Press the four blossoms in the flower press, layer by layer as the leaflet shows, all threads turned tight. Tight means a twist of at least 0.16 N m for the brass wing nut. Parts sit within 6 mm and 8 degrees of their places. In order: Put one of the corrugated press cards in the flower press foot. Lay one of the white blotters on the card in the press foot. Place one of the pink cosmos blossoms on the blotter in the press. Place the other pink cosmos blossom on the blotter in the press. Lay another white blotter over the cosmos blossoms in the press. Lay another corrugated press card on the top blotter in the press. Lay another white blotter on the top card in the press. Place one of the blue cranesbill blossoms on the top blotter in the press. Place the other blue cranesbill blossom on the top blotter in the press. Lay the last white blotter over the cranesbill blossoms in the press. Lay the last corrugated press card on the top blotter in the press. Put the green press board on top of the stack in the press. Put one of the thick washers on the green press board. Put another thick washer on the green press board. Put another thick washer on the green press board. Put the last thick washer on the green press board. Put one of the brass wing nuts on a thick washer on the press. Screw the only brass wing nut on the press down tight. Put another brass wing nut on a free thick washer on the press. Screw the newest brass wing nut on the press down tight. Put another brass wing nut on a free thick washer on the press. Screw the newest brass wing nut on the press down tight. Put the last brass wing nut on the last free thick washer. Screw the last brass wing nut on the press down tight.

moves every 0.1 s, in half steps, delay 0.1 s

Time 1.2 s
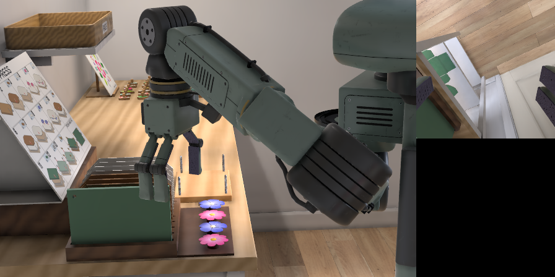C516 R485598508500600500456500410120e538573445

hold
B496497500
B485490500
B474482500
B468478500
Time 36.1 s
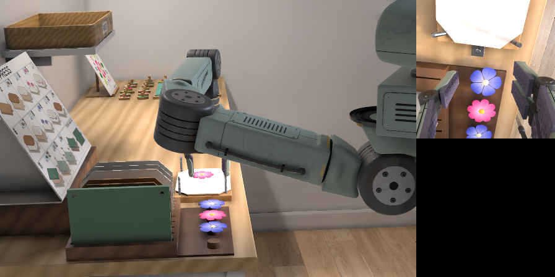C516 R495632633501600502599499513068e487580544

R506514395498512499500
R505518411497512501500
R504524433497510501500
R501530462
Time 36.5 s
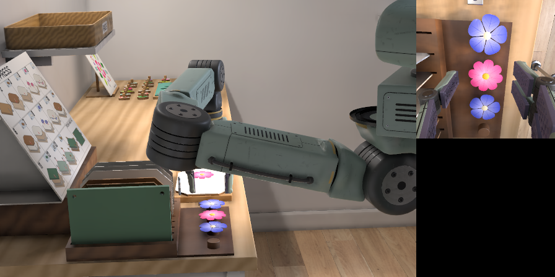C516 R496635613500600501600500504068e485582524

R500530486
R499518497
R501506498
hold
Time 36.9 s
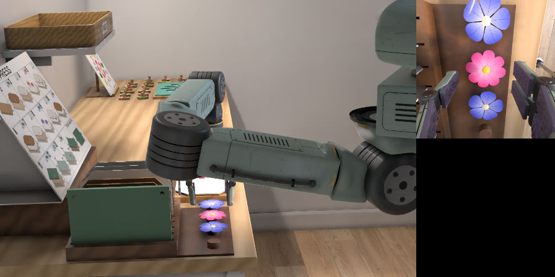C516 R496640609500600501600500503068e485584519

R500500500
R500502500
R502514501
R503526499
R502530501
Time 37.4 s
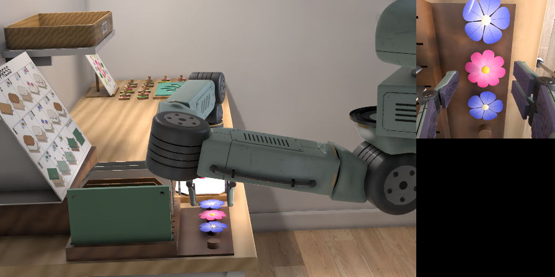C516 R496641609500600501600500503068e485585519

R500526500
R500518500
R500510500
R500506500
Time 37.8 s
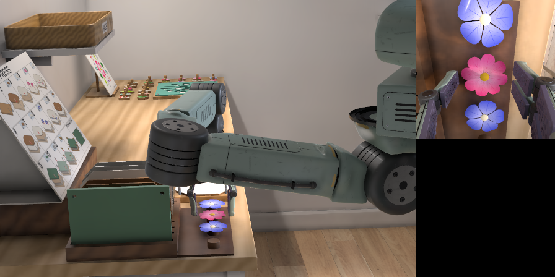C516 R497646609501600501600499503068e485587519

hold
hold
R500500500499500502488
hold
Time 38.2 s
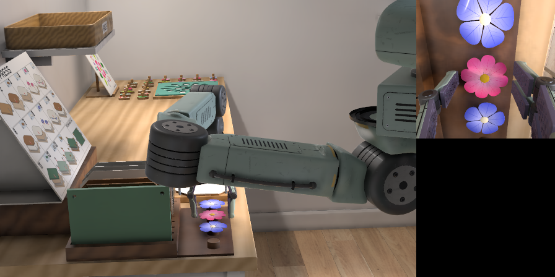C516 R497647609500600501600500503068e485587519

hold
hold
hold
hold
R499480502
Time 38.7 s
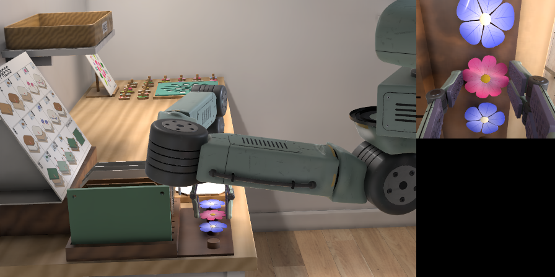C516 R497647609500600500600500503057e485587520

R499462509
R498454535499496497500
R495456564501490496500
R492460586499486497500
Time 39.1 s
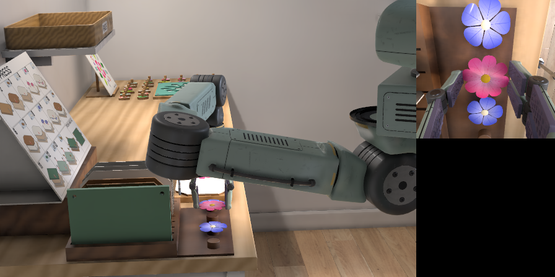C516 R496641612500600500600500504057e485584523

R491464595499486497500
R490468600500488500500
R486474602501490503500
R484480602501494506500
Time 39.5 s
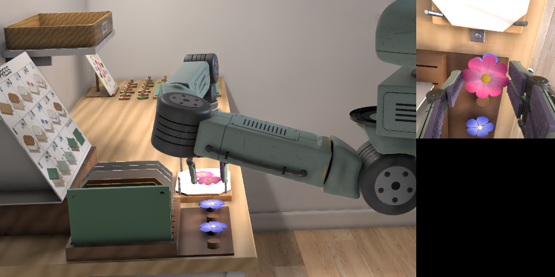C516 R494633632503600500599497514057e486580542

R483492600502498508500
R484522584501496506500
R489550563502492501500
R491564538
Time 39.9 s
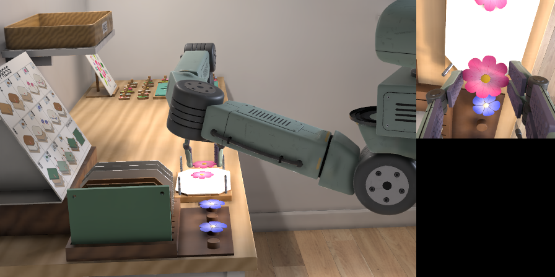C516 R491632652500600499599500517057e492580562

R496562517502496501500
R498548503
R500534500
R498514499
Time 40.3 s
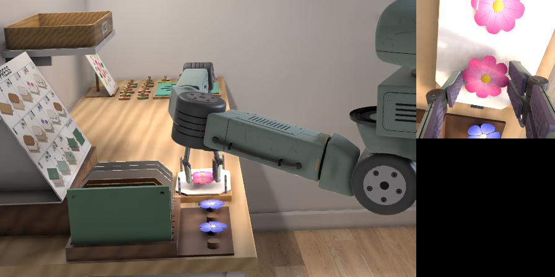C516 R490644657500600500598500521057e492586567

hold
hold
hold
R500500500500500500511
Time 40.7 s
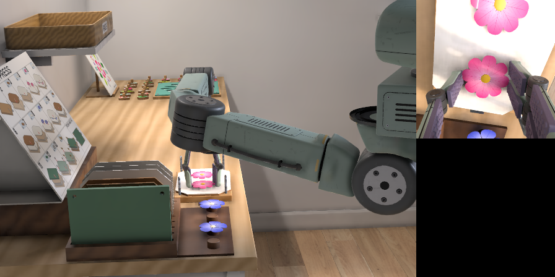C516 R490646657500600500598500521057e492587567

hold
hold
hold
hold
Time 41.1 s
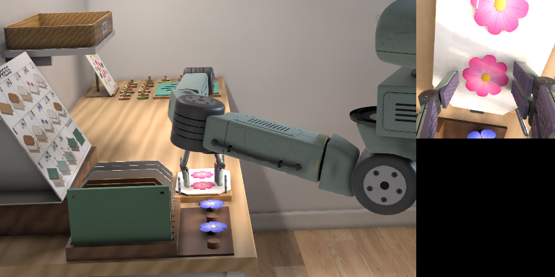C516 R490646657500600500598500521068e492587567

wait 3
R500480500
R497460498501504498460
R490446490501516498460
R477444480500528500460
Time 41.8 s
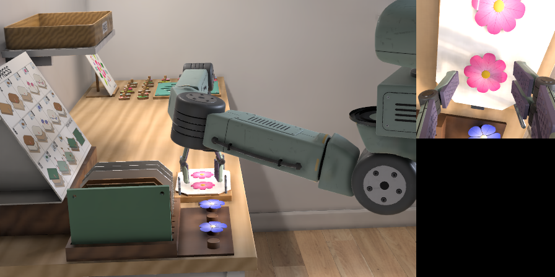C516 R490640657500600501598500518064e492584566

R464442468500544500460
R454440457498558499465
R448438448498570499500
R444438443498576499500
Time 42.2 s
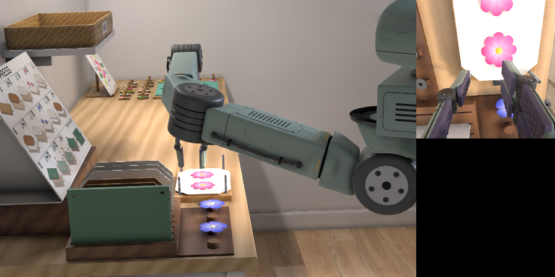C516 R483629651501600500599499489035e491581561

R441440438498578499500
R442446436498576499500
R443450435498578499500
R441454433500578500500
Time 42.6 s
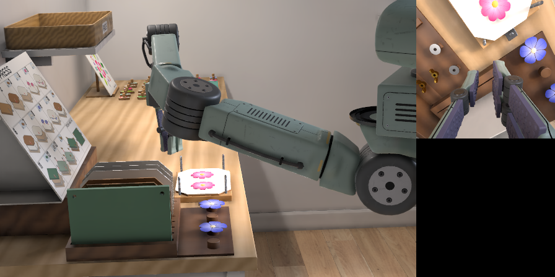C516 R471616638501600499578498438018e490577553

R442466439500572500500
R444474443500568500500
R449482451502562501500
R458488459502552501500
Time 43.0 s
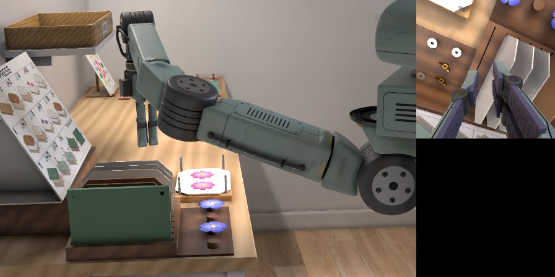C516 R459608624501600499535499406018e488575544

R466500468500540500500
R476510479500528500500
R486520488500516500500e500502483
R495524494e500496486
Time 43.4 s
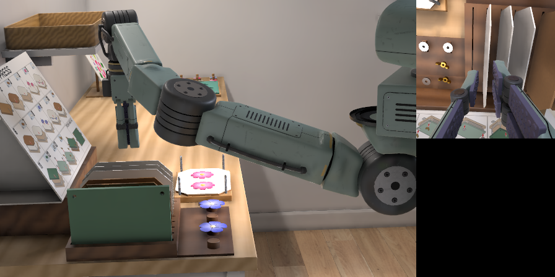C516 R451608617501600500504500400018e487576539

hold
R502504501
hold
hold
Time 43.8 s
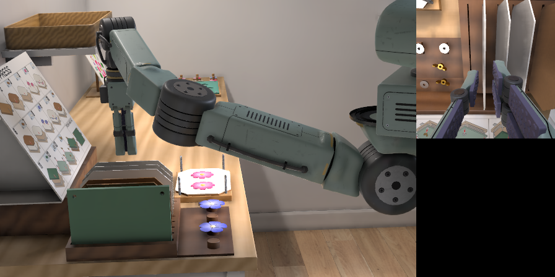C516 R451611616501600500503500400018e487575538

R499512502
R499524502
R500534500
R500536500
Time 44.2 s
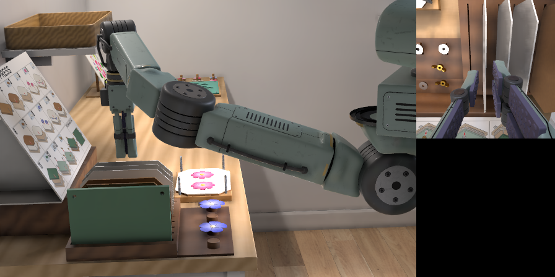C516 R451613617501600500503500400018e487576538

R500530500
R500522500
R500512500
hold
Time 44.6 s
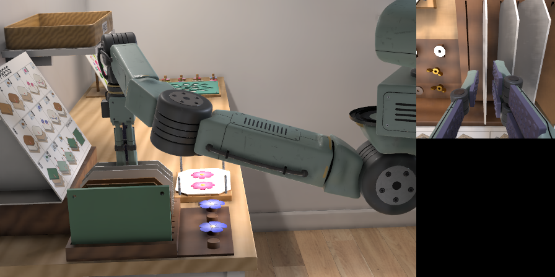C516 R451620617501600500503500400018e486580537

hold
R500500500500500500482
hold
hold
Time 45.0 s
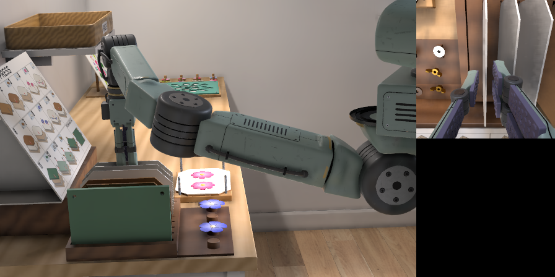C516 R450620617501600500503500400015e486580537

hold
hold
hold
hold
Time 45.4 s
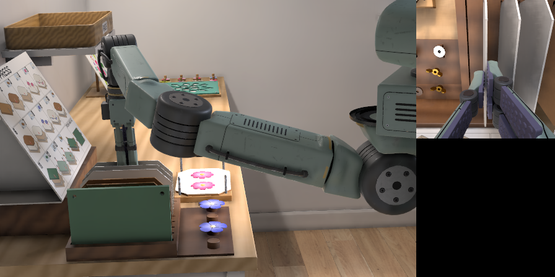C516 R450620617501600500503500400001e486580537

hold
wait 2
R501478498
R502456501
R505440506502494504500
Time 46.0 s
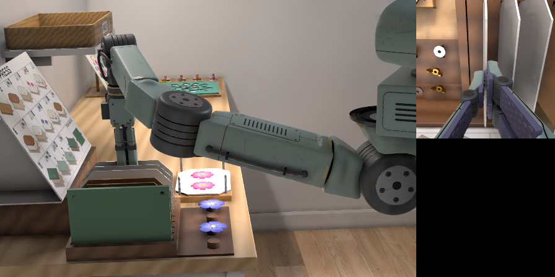C516 R450619617501600500503500400001e486579537

R509440511506488509500
R519458522513478516500
R526478532520466521500
R532488541524460526500
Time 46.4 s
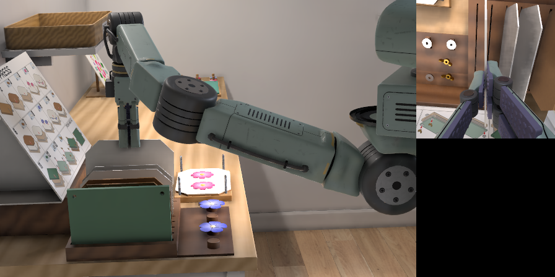C516 R453608619494600504511505401001e488573536

R534488542525456527500
R537492545527456528500
R537496545527458528500e498504499
R545504548527458528500e496512517
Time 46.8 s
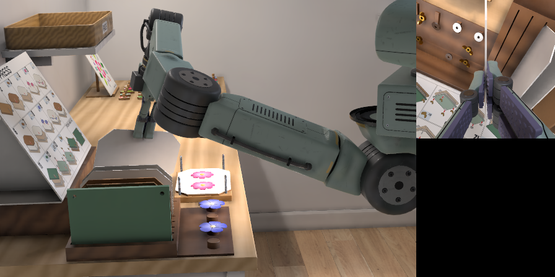C516 R460605628471594517538527412001e489569531

R552514552527458528500e496516534
R558520557529458529500e497516554
R563526557529460529500e503510570
R567532558527460531500e514500589
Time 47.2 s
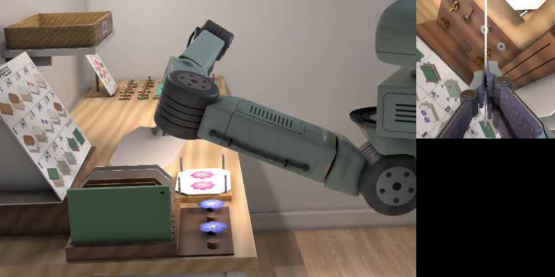C516 R471608639446581522553553434001e489572538

R572534561527458531500
R577534562527458531500e541494625
R579536561529460529500e554502634
R578534560527462528500
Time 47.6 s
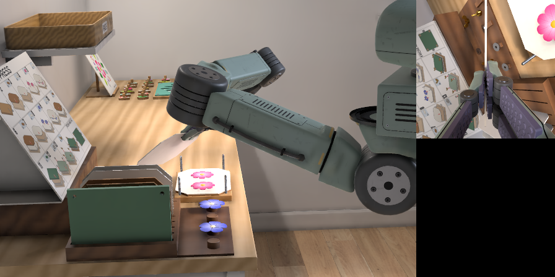C516 R486615652424562516554576463001e494572560

R575532556525464527500e574522630
R567528548522468525500e577514611
R553520539518476520500e571508584
R537514528512482511500e556504557
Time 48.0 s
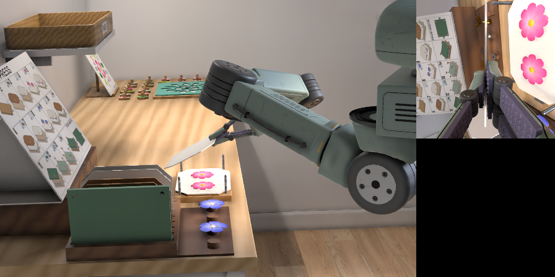C516 R501622664410543504543590491001e509575587

R522510517508490506500e540496534
R512506508503496502500e521492515
hold
R500500500500500500500
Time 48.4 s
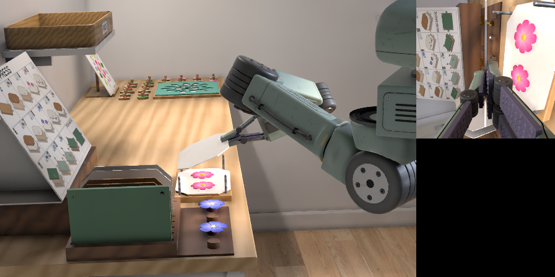C516 R507624668407537498537593501001e518575596

hold
R500502500
R501514498501500503500
R501528498498502506500
R500538500499502509500
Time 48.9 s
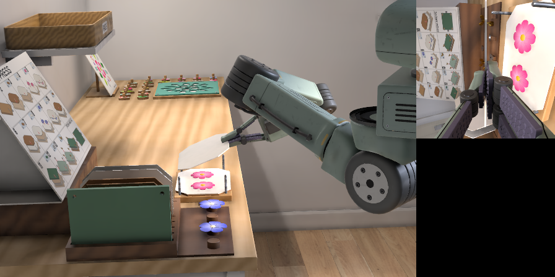C516 R507626668407536498536593501001e518576597

R500544500499500509500
R500546500500500510500e512522518
R499542502500500510500e515518517
R500534500500500510500e515518517
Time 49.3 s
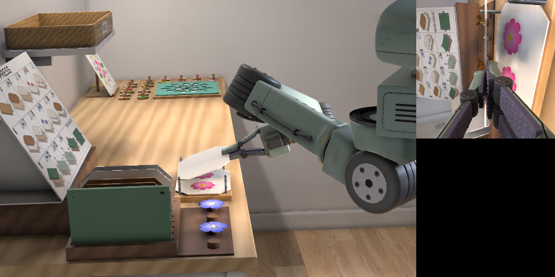C516 R507634668405530498530595500001e520580599

R498528499499500509500e513514513
R500524500498500511500e517508514
R500524500499500512500e519510515
R502522501500500510500e517512514
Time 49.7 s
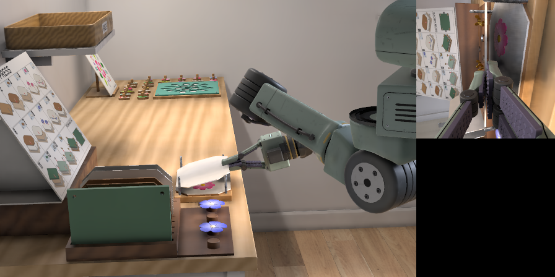C516 R507640668403523498523597500001e523583603

R500518500500500507500e514510512
R500508500501500506500
R500502500
hold
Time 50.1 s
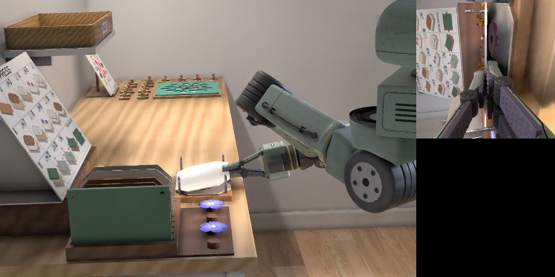C516 R507644668401517498517599500001e526585605

hold
R500500500500500500510
R500500500500500500505
hold
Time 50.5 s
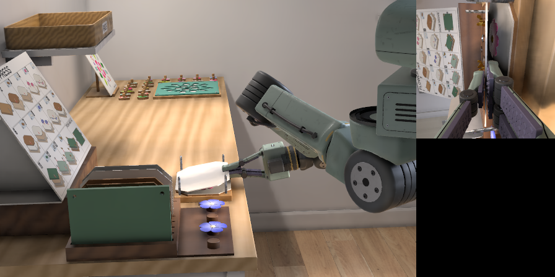C516 R507644668401517498517599500010e526585605

hold
hold
hold
R517496500e514492507
R534494499498500499507e528482512
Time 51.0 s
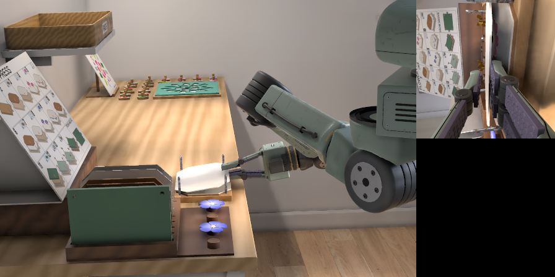C516 R507644668401517498517599500011e526585605

R544490499498502499500e531476511
R535486495498504496500e518472502
R507478483492510490500e487456479
R474470470487518484500e456434448
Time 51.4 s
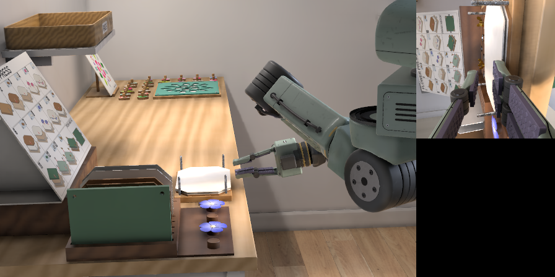C516 R515641667402520502520598497018e530578606

R447458457482526476500e427412412
R438450448479530471500e402420378
R435446443475534469500e387448353
R433448442475534469500e387476336
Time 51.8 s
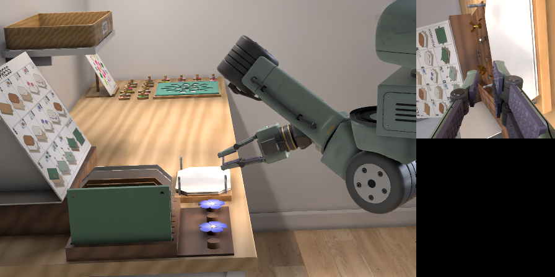C516 R504632658408537516534592479018e517565590

R433448438474534468500e397500328
R436450435473534469500e413526332
R436454430470534473500e428550340
R437458426468534473500e444566358
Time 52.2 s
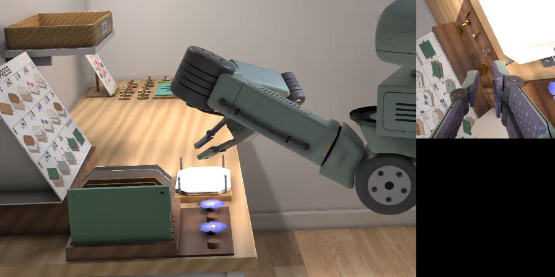C516 R489620642428564528545573449018e492567546

R439462422466534472500e468548377
R441464423466534472500e490520394
R442466422465534474500e501508413
R440468418465536474500
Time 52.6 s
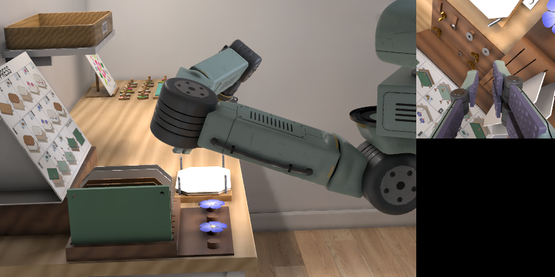C516 R478613628447581526542551425018e488573527

R443474417469534471500
R440480413470534470500
R441486412471534471500e508500464
R441492412473534472500
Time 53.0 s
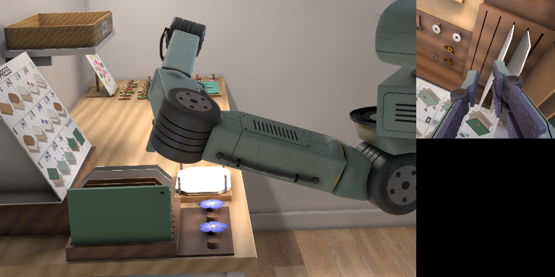C516 R466608610472594517528525407018e489575513

R443494413476532471500
R449498419478530473500
R461506437481524478500e502492501
R472514456486518485500e506480502
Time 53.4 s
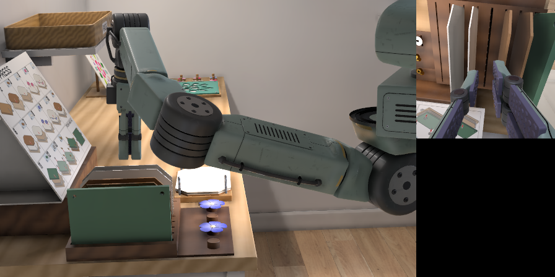C516 R454607592495600505509505401018e490576509

R484522474493510493500
R492524490497504498500
R497518498
hold
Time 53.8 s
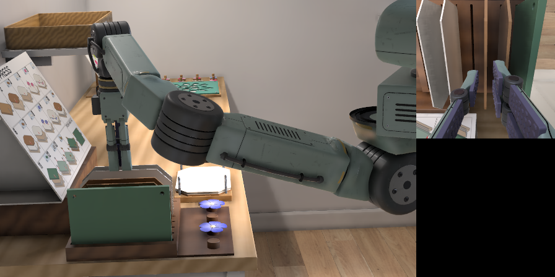C516 R451611587501600500502500400018e490574509

hold
hold
R500512500
R500524500
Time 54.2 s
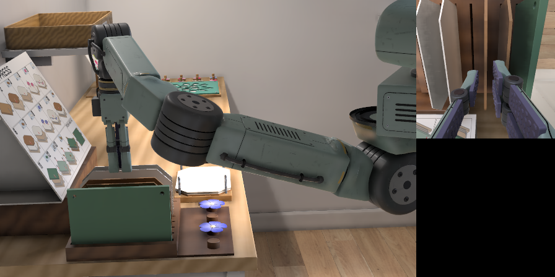C516 R451611587500600500503500400018e490575509

R500534500
R500534500
R500530500
R500522500
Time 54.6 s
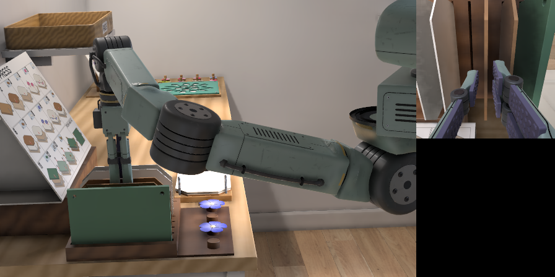C516 R451618587500600500502500400018e489578508

R500512500
hold
hold
R500500500500500500482
hold
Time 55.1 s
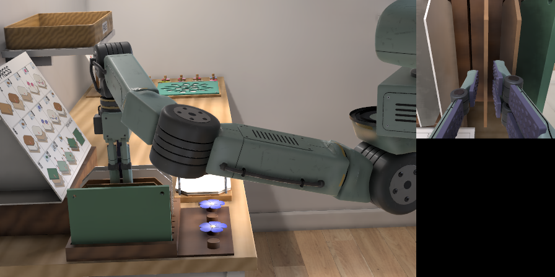C516 R451620587500600500503500400018e489579507

hold
hold
hold
hold
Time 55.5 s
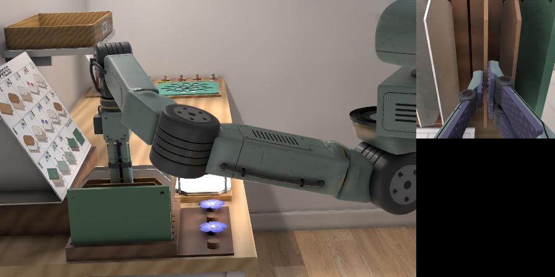C516 R451620587500600500503500400003e489579507

hold
hold
R500478500
R500454500
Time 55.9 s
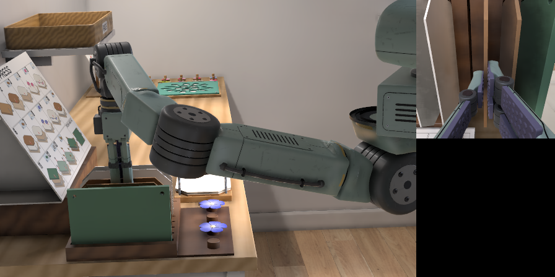C516 R451619587500600500503500400003e489579507

R508428503502496501500
R515414506502492504500
R529404510505486506500
R543402515507482507500
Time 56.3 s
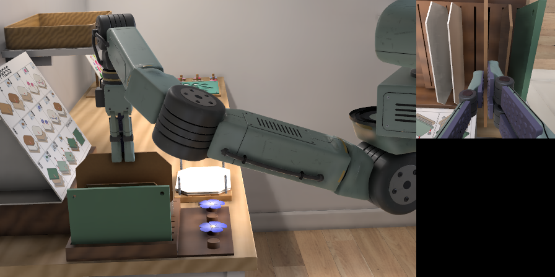C516 R454604588498600502507502400003e491572509

R550404519509478508500
R552408526512476511500
R553428546517470514500
R554450566521464519500e514470512
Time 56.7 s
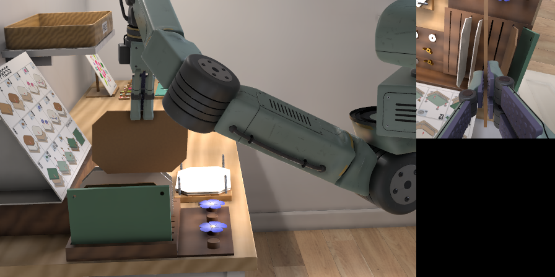C516 R464584593489599509523511403003e496561509

R551484585526462522500e497496522
R542516594528462524500e479522534
R533534597527462521500e471536550
R532538599527464521500e474530560
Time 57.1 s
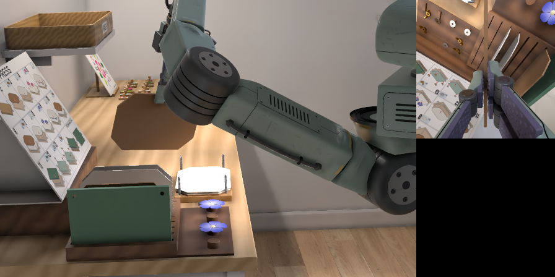C516 R474582611469593520545533417003e496559514

R533540600528464524500e479526573
R533540597528464524500e485520582
R534542596528462524500e497506590
R536544592526462525500e507498599
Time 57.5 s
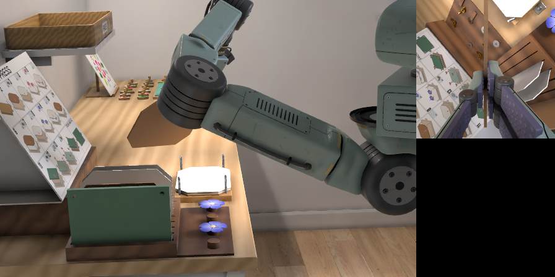C516 R481591632448582526557556440003e491565529

R541550589525462527500e507518614
R544558581522462527500e515526624
R548566571520464528500e529522628
R553568565519464530500e549508630
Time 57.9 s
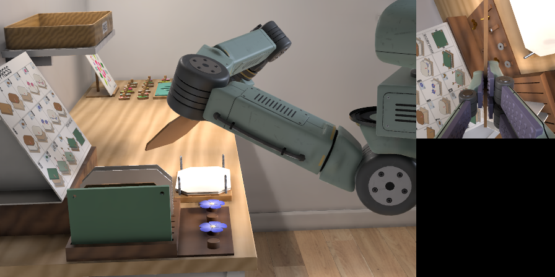C516 R490602650427565521558575467003e493567553

R555570562517462528500e561516634
R554568556515464527500
R548562547513470523500
R539550539511476520500e565522585
